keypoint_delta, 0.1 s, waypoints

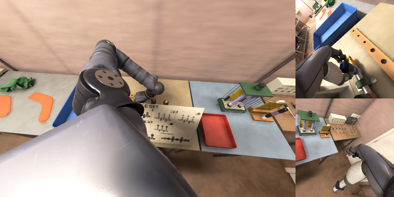R 550 197 -130, 0 100 0, 83 0 55, 96, tips 15 -12 123, 21 106 124, 4 106 125, -13 107 122, -28 104 102. L -47 623 366, 0 100 0, 99 0 -17, 28, tips 21 -25 124, 24 -69 125, 5 -67 124, -10 -43 56, -22 -42 51. Base. Head 57 58. Camera 734, 0 85 53, 100 0 0

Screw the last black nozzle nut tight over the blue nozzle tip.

R500500501t500500500 L500500502513501497487501503t499509499i500492500m500491500r500501502l500501502 B500500500 E498500
